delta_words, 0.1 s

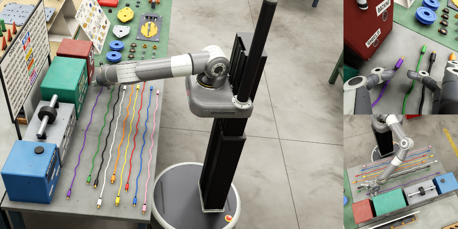R -266 1456 1836, -12 74 66, 94 -14 32, 29, tips 0 -27 158, 30 119 162, 0 25 160, -30 125 157. Base. Camera 1490, 6 67 74, 100 -9 0

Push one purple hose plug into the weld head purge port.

R left 5 down 8 away 11 tipaway 0 close 7t500503500i500505494m500496500r500501500 B500500500
